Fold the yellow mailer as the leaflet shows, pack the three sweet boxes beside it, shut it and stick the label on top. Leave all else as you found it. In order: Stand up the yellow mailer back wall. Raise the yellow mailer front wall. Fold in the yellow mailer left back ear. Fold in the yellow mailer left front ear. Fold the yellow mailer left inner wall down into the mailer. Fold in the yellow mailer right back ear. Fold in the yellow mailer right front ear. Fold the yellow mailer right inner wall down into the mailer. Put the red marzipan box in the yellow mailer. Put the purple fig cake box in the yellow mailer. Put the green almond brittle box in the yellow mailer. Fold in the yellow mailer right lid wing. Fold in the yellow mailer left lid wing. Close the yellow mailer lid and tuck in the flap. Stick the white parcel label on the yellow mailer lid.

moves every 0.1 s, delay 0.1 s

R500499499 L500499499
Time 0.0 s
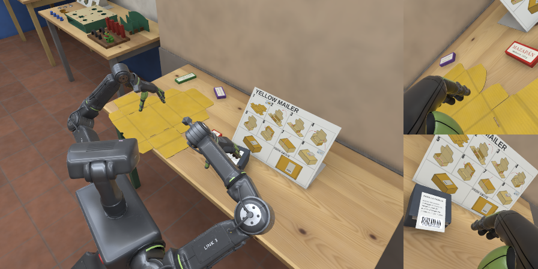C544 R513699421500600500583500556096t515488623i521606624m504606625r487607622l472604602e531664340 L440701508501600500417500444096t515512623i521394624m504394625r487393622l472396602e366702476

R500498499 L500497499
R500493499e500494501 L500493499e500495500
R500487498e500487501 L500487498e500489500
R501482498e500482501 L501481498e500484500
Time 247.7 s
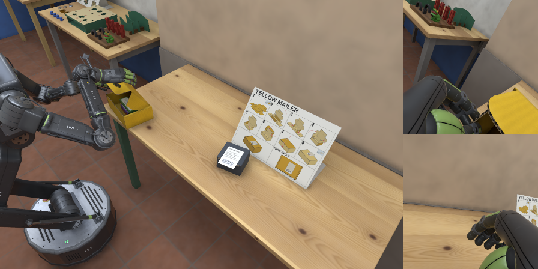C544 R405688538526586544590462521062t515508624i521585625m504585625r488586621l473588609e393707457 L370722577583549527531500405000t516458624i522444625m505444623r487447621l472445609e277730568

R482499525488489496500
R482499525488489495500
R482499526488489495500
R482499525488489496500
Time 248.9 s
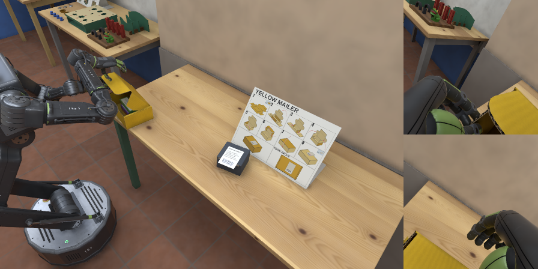C544 R386695563525595519575469558062t515509624i521585625m504585625r488586621l473588609e394692481 L370722577583550527531500405003t516460624i522441626m505442623r487445621l472443609e277730568

R499506498 L481497487t499512500i500491499r500490500
R498501499 L475495491i500494500m500496502r500491501l500492500e483508490
Rt499499500 L477494506i500499500e479505495
L481494518m499501501e480498506
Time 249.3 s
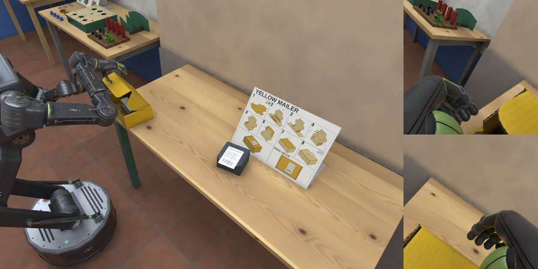C544 R386697562524595519575469558061t515509624i521585625m504585625r488586621l473588609e393693480 L362721574583550526530500405023t515471624i521433625m505434625r487435621l472433609e272733565

L483494521e481495513
R501501500t500499500 L487493517502503501500t500513501i500489501m500487500r500489500l500487500e482492516
R501503500499500501500 L494492508506509503500t500525500i500476500m500480500r500478500l500480501e483489519
R501506499498500502500 L501492503509513505500t500526500i499475500m500475500r500478500l500479499e485487521
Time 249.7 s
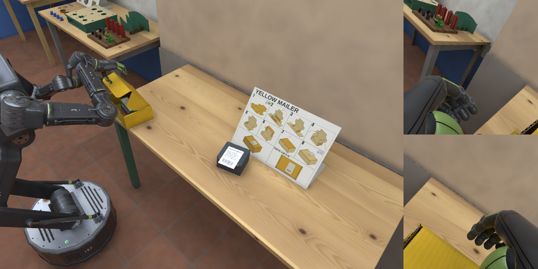C544 R386697563524595519575470559063t515507624i521585625m504585625r488586621l473588609e393693480 L356718582583550524527503404034t515478624i522428626m504428626r487428622l472425609e263731570

R500507499498500502500 L504494504510514505500m500483500r500484500l501488498e485485522
R500505500499500502500 L504496504507511504500r500491499l501493497
R500502500 L501498501503505502500l500494498
L500499499
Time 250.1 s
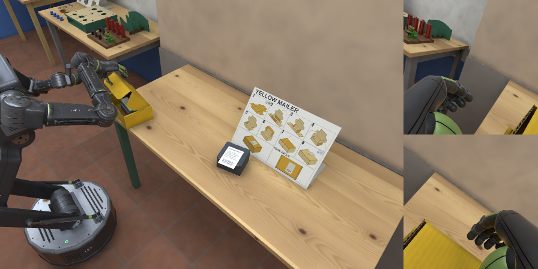C544 R386700563520597516576474559062t514508624i521585625m504585625r488586621l473588609e393694480 L358717584583554515509515401077t515499624i521407625m504407626r487407622l474410609e257725579

Rt501499501
hold
hold
R501503499499500501500 L503499503504506502500
R501506500t501500500 L506500507508513504500
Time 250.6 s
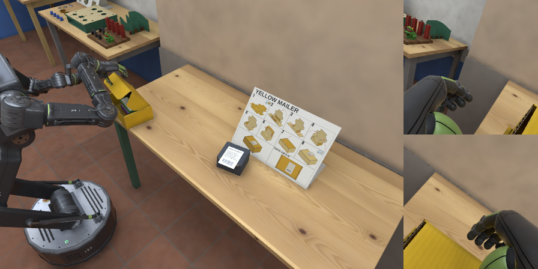C544 R386700563520597516576474559063t515508625i521585625m504585625r488586621l473588609e393694480 L358717584583554515507515401078t515500624i521407625m504407626r487406621l473405607e256724580

R501507501499500502500 L507501509510515505500
R502507501498500502500 L507501509510515505500
R503507501498500502500t501500499 L507502509510515506500
R503506501499500502500 L507502510510515505500e488475519
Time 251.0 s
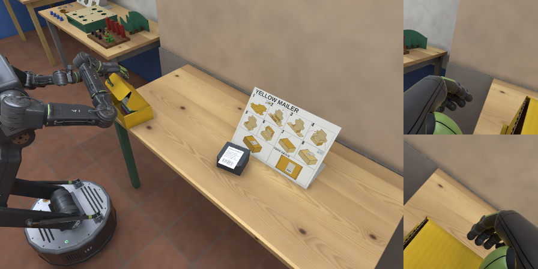C544 R387703563518597514577478560062t515508625i521585625m504585625r488586621l473588609e393695480 L361718587581558505487527405078t515500624i521407625m504407626r487406621l473405607e250717587

R503506501499500502500 L507502510509515505500
R503507501499500502500 L507501510509514505500
R503507501499500502500e501499499 L508501511510514505500
R504506502498500502500e503495499 L508502511510515506500
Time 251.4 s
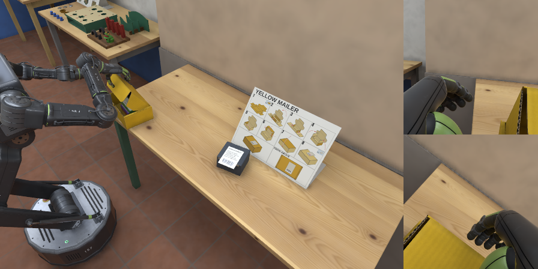C544 R388705564514598511577482561063t515507624i521585625m504585625r488586621l473588609e392695480 L364719592577564496464538415078t515500624i521407625m504407626r487406621l473405607e246707594

R505506502498500502500e504493499 L508501511509515506500
R504507502499500503500t501502501e503495499 L509501511509515506500
R504509501496500506500e501496502 L509501511509515505500
R504511501493500509500e501492505 L510500511510515505500
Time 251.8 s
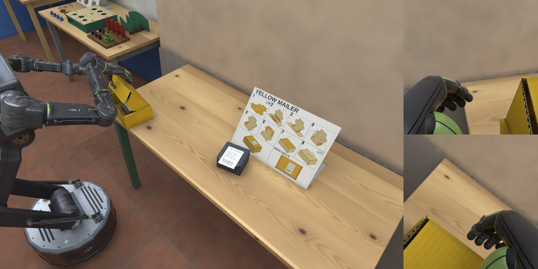C544 R390708566509599507578489562065t514506624i521585625m504585625r488586621l473588609e394692480 L367720598568572488440545434078t515500624i521407625m504407626r487406621l473405607e246695601

R503511501492500510500t501504500e503488505 L510501511510514506500
R503511501493500510500e503487505 L511501510509514506500
R502507500496501506500t501506500e502492502 L511502508509515505500
R501502499499500502500t501506501 L511502507509515505500
